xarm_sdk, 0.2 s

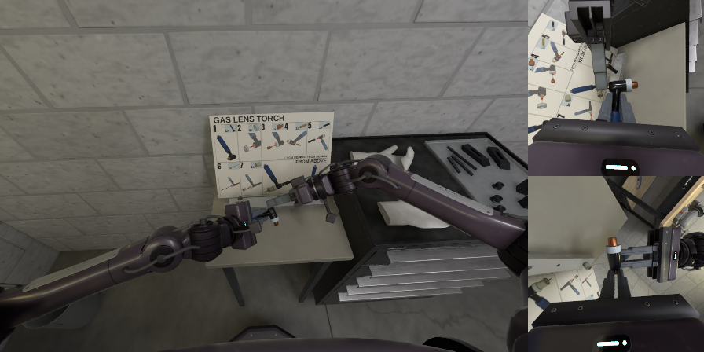R 471 -46 145, 0 89 -46, -68 34 65, 5. L 445 -18 125, 59 -60 -55, -75 -14 -65, 13. Base. Camera 134 -5 651, 66 -4 -75, -6 -100 0
right.set_servo_cartesian([470.9, -45.6, 145.0, 125.2, 37.5, -156.9])
right.set_gripper_position(37)
left.set_servo_cartesian([445.1, -18.0, 124.8, -130.2, -32.3, -111.4])
left.set_gripper_position(97)
base.move(0.0, 0.0, 0.0)

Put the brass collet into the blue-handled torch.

right.set_servo_cartesian([471.2, -44.9, 144.1, 124.6, 37.6, -157.3])
right.set_gripper_position(153)
left.set_servo_cartesian([445.0, -17.8, 125.1, -130.2, -32.2, -111.4])
left.set_gripper_position(2)
base.move(0.1, 0.0, 0.0)
